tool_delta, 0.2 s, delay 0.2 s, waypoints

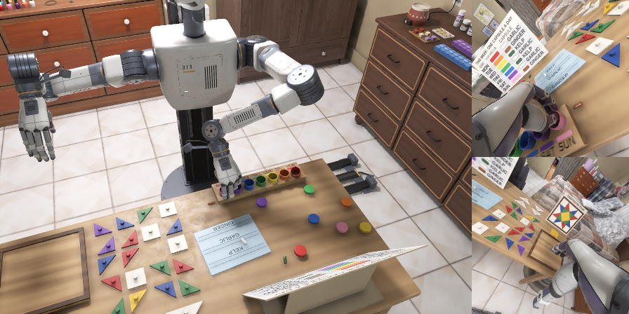R -531 747 798, 0 100 0, 27 0 -96, 96, tips 15 -12 123, 21 106 124, 4 106 125, -13 107 122, -28 104 102. L -21 984 807, 9 99 -5, -34 8 94, 5, tips 15 -38 124, 24 -57 125, 6 -58 125, -10 -42 56, -22 -42 51. Base. Camera 1025, 1 71 71, 100 -1 0

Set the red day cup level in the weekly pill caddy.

R500500500 L500500500500500500509t500504500i500496500m500497501r500501506l500501507 B500500500
